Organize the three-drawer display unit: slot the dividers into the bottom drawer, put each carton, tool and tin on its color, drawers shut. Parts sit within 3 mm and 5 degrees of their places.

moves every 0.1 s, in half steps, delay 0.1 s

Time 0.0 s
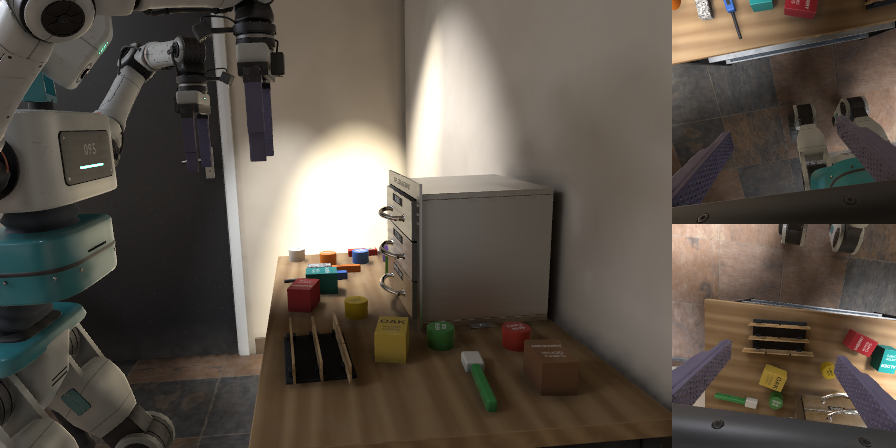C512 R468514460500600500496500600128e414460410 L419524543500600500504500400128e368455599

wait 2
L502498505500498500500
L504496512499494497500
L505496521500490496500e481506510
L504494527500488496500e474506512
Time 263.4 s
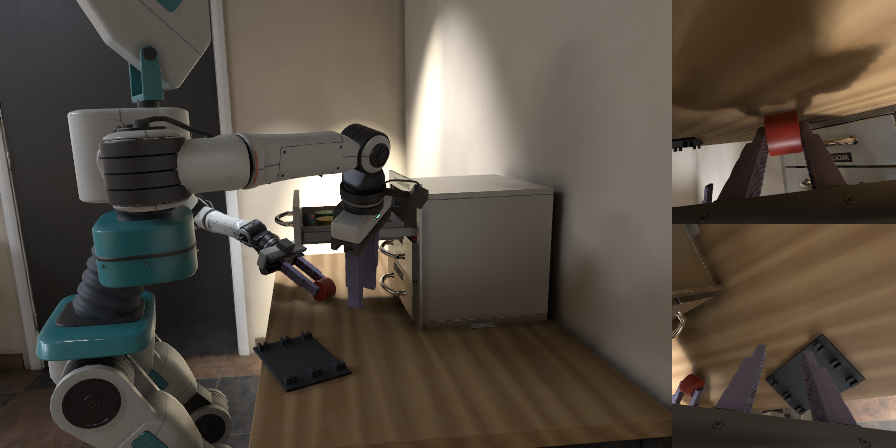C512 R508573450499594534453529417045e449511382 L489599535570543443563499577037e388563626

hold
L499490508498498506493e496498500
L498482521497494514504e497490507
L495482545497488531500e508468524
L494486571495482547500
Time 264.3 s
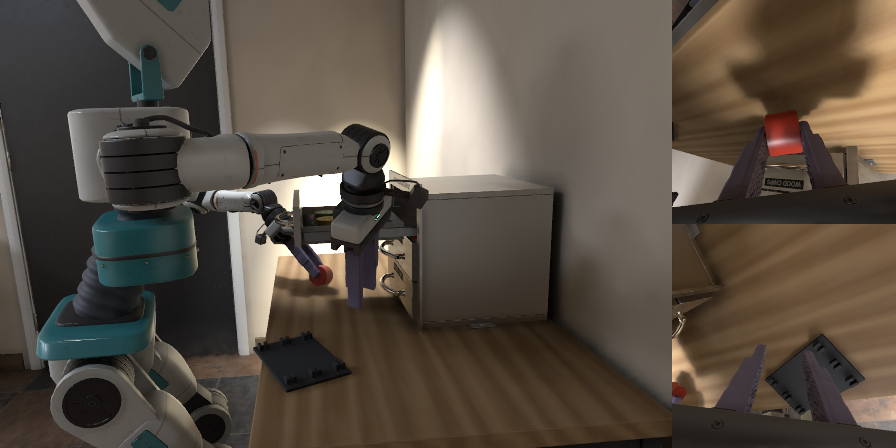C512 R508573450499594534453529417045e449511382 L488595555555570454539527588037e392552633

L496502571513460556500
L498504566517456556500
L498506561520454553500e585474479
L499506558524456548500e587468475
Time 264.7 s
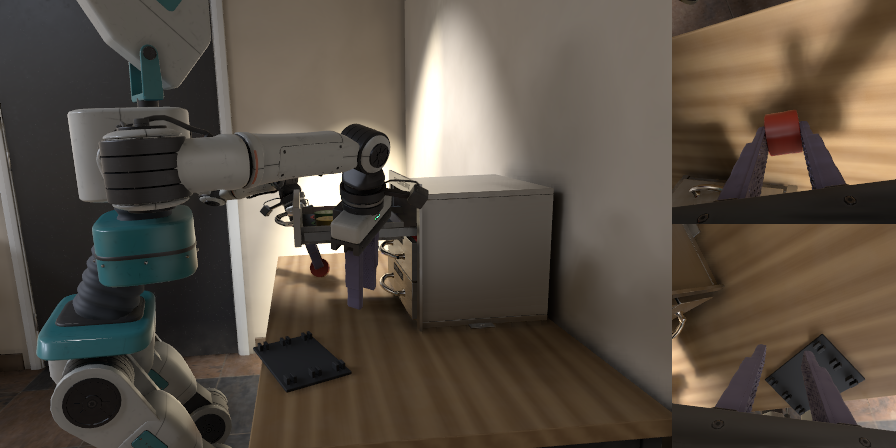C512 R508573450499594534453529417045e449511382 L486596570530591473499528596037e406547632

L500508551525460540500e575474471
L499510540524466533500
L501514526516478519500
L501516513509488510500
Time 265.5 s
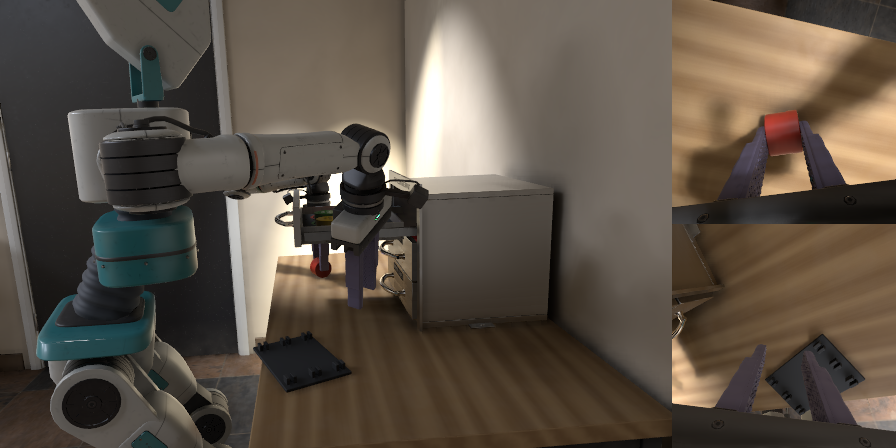C512 R508573450499594534453529417045e449511382 L486600583500600500459500591037e424542624

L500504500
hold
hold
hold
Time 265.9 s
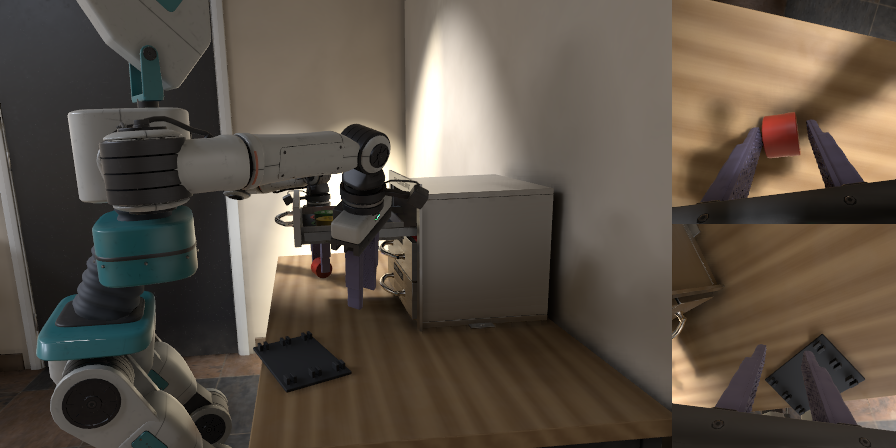C512 R508573450499594534453529417045e449511382 L486600583500600500460500591056e424542624

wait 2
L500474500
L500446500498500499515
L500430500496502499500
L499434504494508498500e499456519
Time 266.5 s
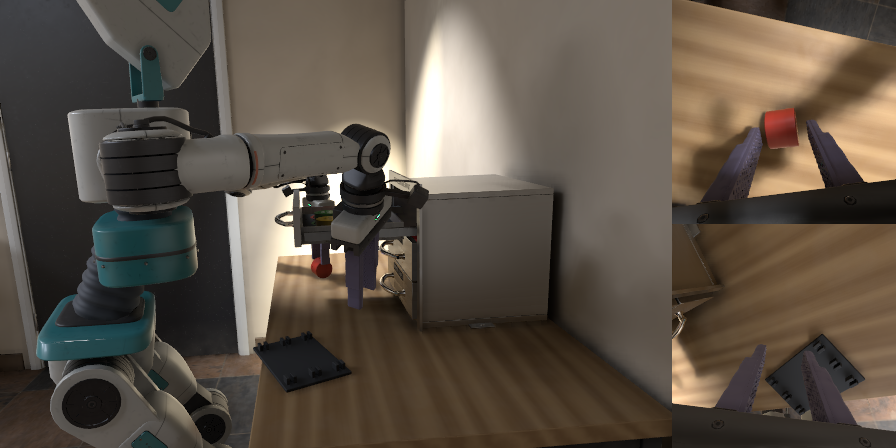C512 R508573450499594534453529417045e449511382 L486593583500600499460501592057e425540624

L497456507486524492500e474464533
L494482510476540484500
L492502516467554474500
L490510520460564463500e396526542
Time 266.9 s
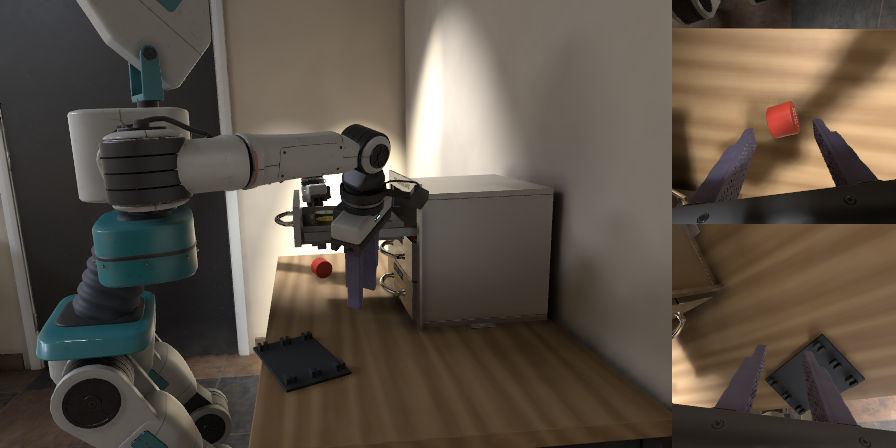C512 R508573450499594534453529417045e449511382 L485585585508599485482516597071e419534631

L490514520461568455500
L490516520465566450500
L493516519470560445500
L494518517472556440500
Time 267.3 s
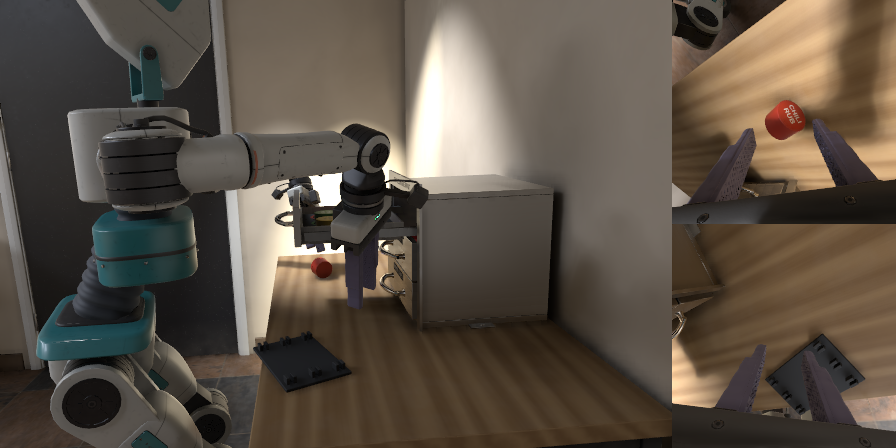C512 R508573450499594534453529417045e449511382 L483588589523584451538539584071e397539638

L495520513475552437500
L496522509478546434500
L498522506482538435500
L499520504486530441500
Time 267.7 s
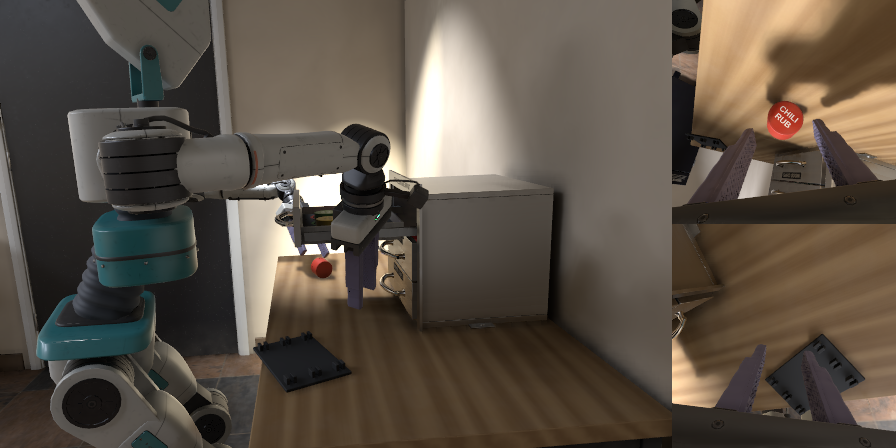C512 R508573450499594534453529417045e449511382 L482592592535558427579523557071e385545638

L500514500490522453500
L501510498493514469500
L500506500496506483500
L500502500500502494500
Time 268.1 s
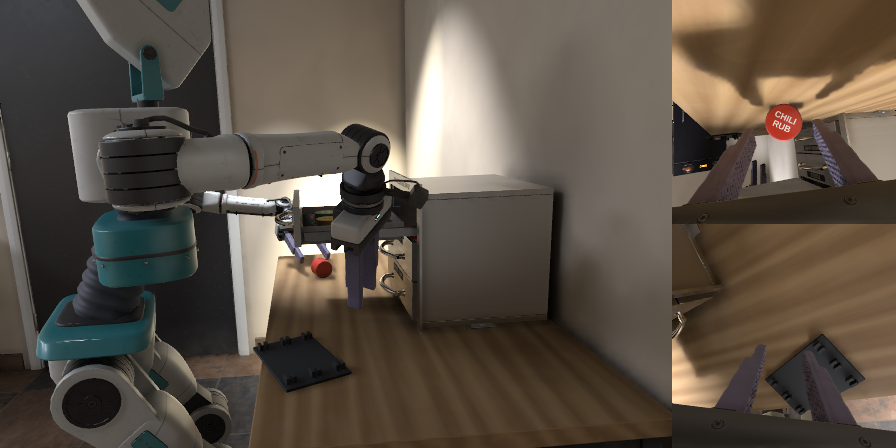C512 R508573450499594534453529417045e449511382 L482595592539541418590502544071e383553633

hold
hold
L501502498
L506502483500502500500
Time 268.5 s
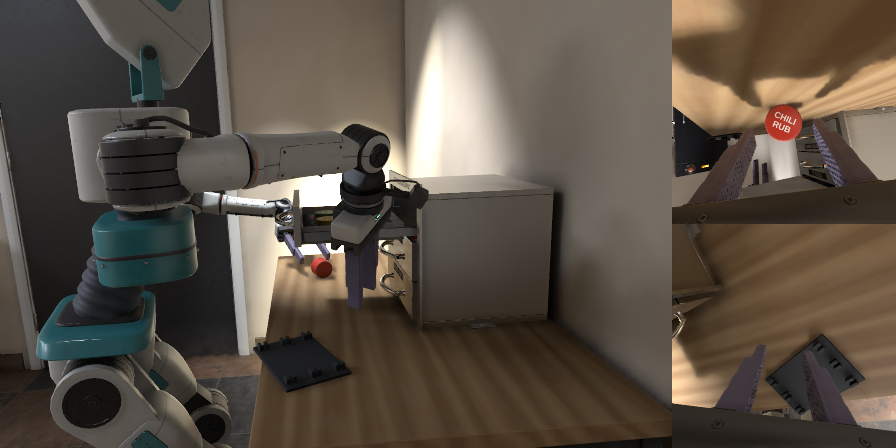C512 R508573450499594534453529417045e449511382 L482595592540541418590500543071e383554633

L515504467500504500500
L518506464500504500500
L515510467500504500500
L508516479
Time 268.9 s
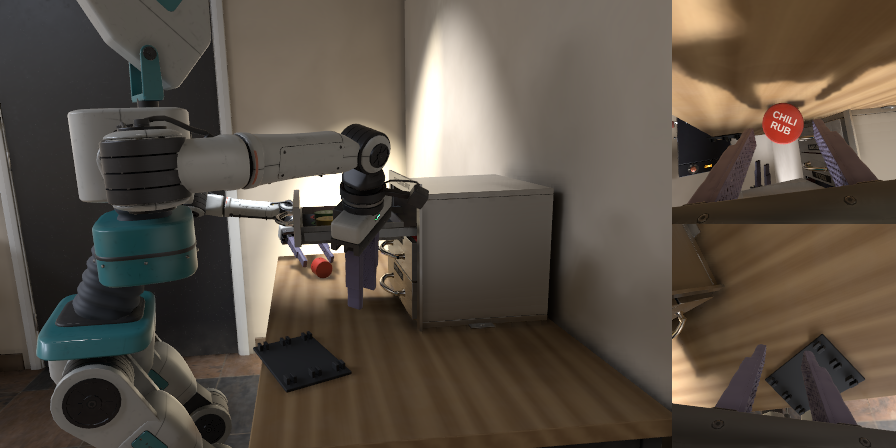C512 R508573450499594534453529417045e449511382 L485596586537540417591500541071e386556631

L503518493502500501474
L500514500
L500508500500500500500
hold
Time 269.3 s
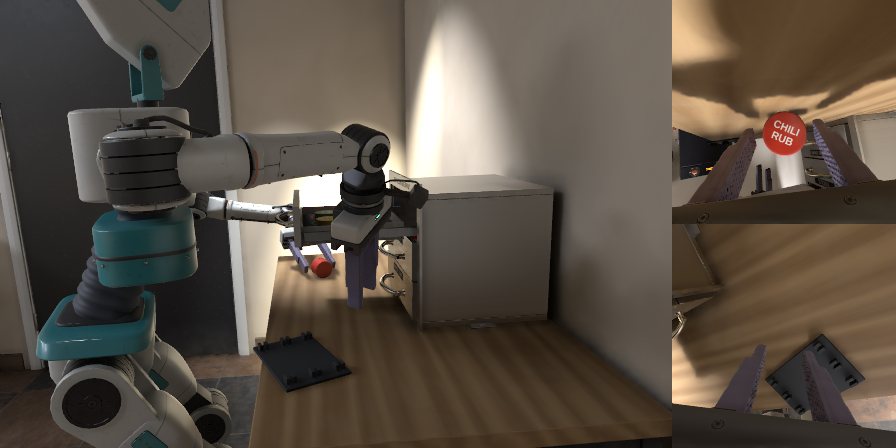C512 R508573450499594534453529417045e449511382 L486600584537541417591500541070e388557630

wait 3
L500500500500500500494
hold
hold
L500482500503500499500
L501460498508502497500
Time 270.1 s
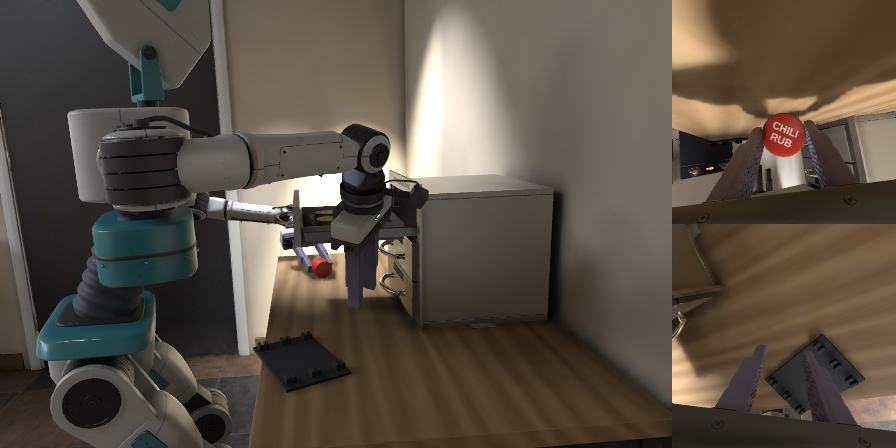C512 R508573450499594534453529417045e449511382 L486600584537541417591500540051e388558630

L504430489524506488500
L504408478545512479500
L504394472559518474500
L507388466566524472500
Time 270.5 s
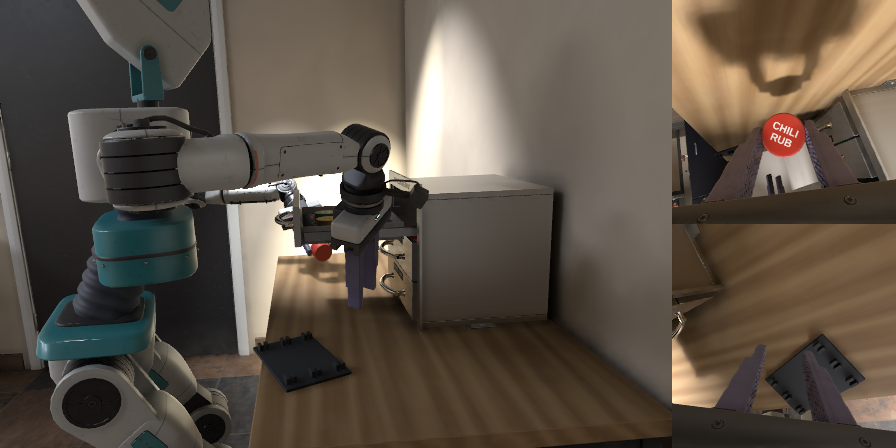C512 R508573450499594534453529417045e449511382 L487583581538557427593480532051e386549635

L506386462568530473500
L507386460569532475500
L508388456574536481500
L509392450577540484500
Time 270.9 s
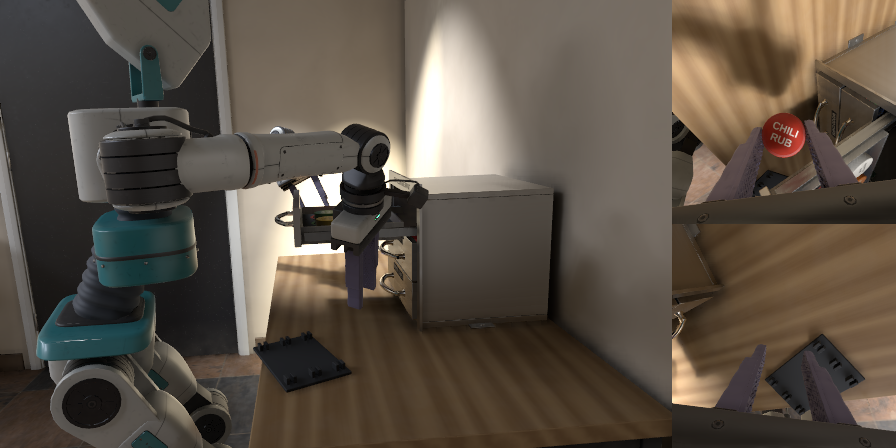C512 R508573450499594534453529417045e449511382 L488559573538581455589455493051e400537638

L510406435577544489500
L509424422578544493500
L510452412573544500500e623370386
L510480407565542504500e585358385
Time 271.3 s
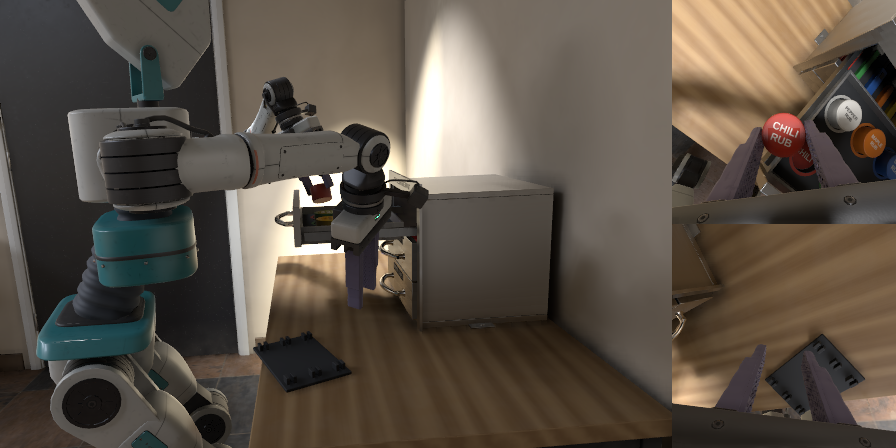C512 R508573450499594533453529417045e449511382 L490540557536593496575469442051e434517623

L508508417552534505500e554384392
L504528433538526506500e535426408
L503534458521516506500e516454442
L503530482507508503500e502474477
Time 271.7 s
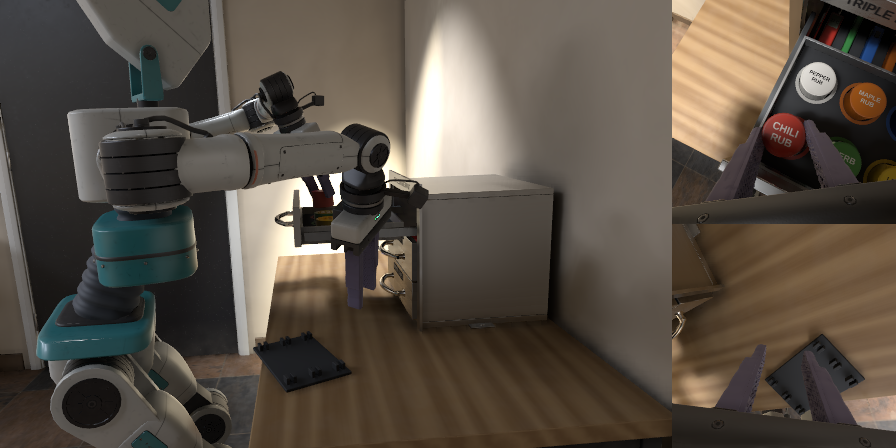C512 R508573450499594534453529417045e449511382 L491543541533591523559498420051e448492600

L500516496e497488497
L498506499
hold
hold
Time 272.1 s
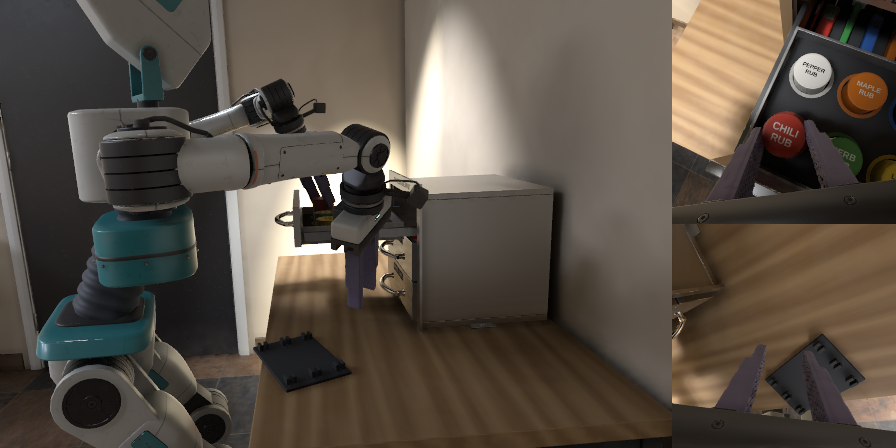C512 R508573450499594534453529417045e449511382 L491546540533591523558500418051e448488597

hold
L503504499
L504508500
L504510500
L501510498
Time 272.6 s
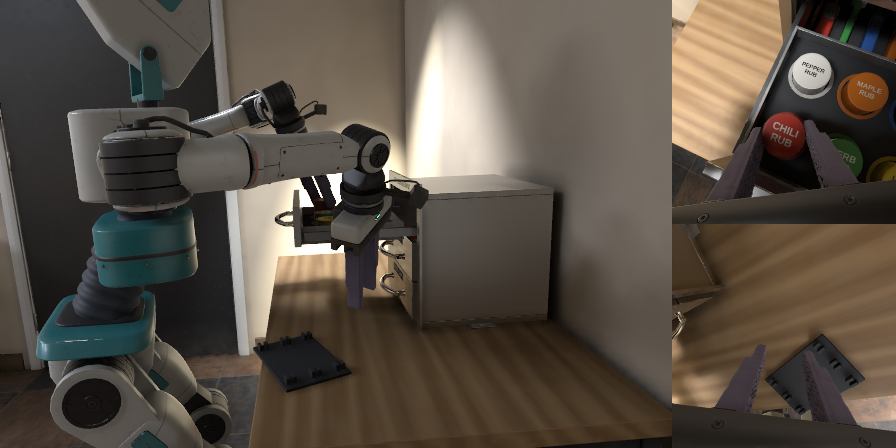C512 R508573450499594534453529417045e449511382 L492547540533591523558500418051e448489597

L498512499
L500512500
L500510500
L500510500
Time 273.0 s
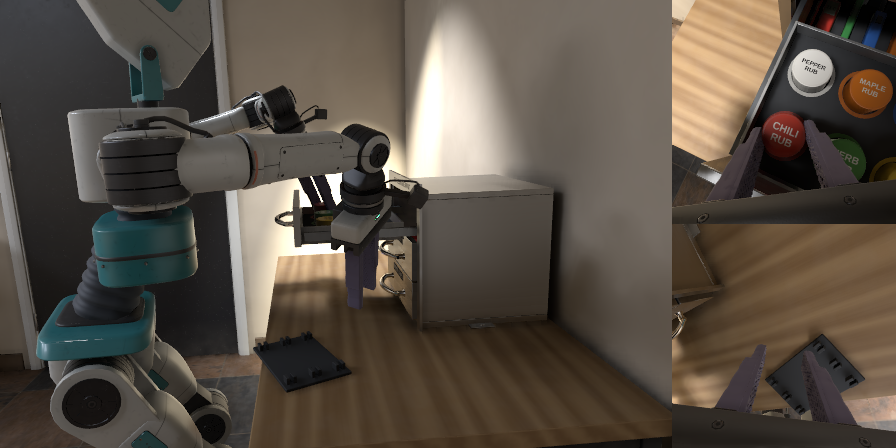C512 R508573450499594534453529417045e449511382 L492550540533591523558500418051e449490597

L500510500500500500510
L500508500500500500508
L500504500
hold
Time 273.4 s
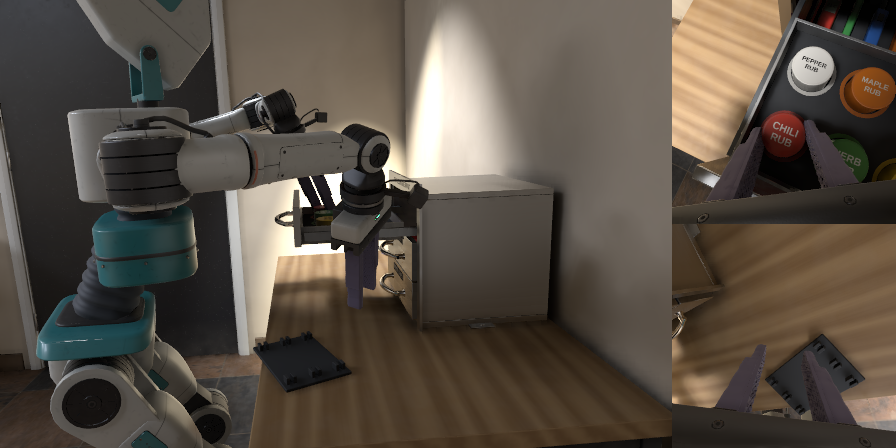C512 R508573450499594534453529417045e449511382 L492552540533591523558500418060e449491597

hold
hold
hold
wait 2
L500478500
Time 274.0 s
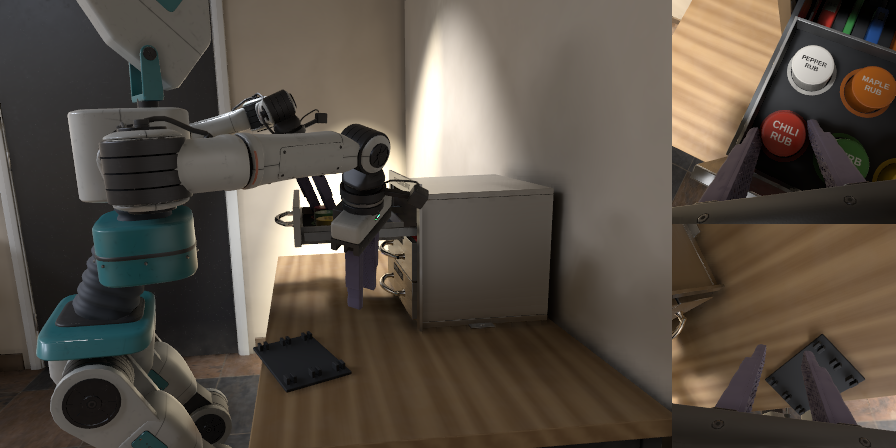C512 R508573450499594534453529417045e449511382 L492552540533591523558500418059e449491597

L498452499497498501475e490466498
L491436495496492500500e483446494
L482432487491482501500e479438488
L459438472482466502500e480444484
